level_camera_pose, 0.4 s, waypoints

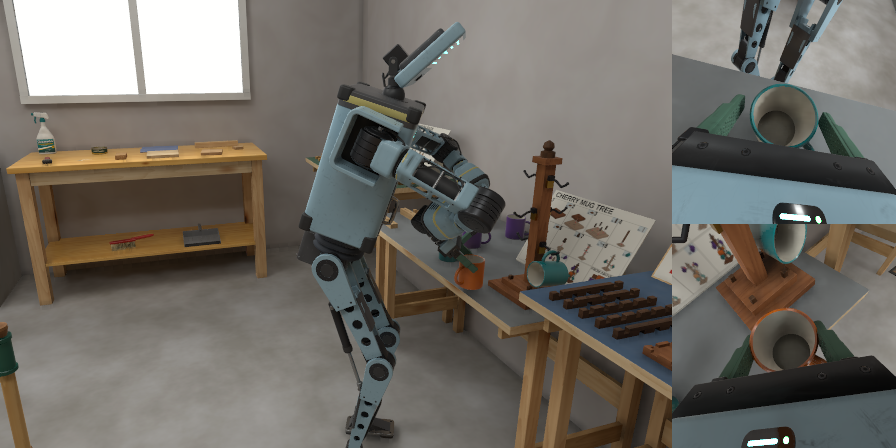R 438 599 1513, 74 65 -19, -25 1 -97, 78. L 430 628 1825, -73 63 -25, -33 -1 94, 103. Base. Camera 706, 0 29 96, 100 0 0
R609650628574565481475501403078 L608657706427563475467499594103 B500500500

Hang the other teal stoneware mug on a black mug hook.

R609650628574565481475500403068 L608657706427563475467500594056
